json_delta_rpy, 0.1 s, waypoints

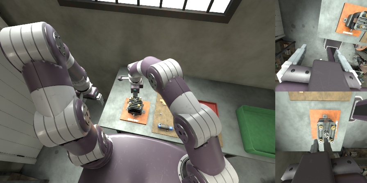R 445 122 1022, 0 0 -100, -98 -19 0, 20. L 298 332 1089, 0 0 -100, 0 -100 0, 94. Base. Camera 11 17 1722, 54 11 -84, 21 -98 0

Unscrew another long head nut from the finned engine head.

{"right": {"position": {"x": 2.0, "y": 20.1, "z": -9.7}, "rotation": {"roll": 0.0, "pitch": 0.0, "yaw": -9.3}}, "left": {"position": {"x": 0.0, "y": -0.2, "z": -0.1}}, "base": {"forward": 0.4, "left": -0.4, "turn_left": 0.0}}
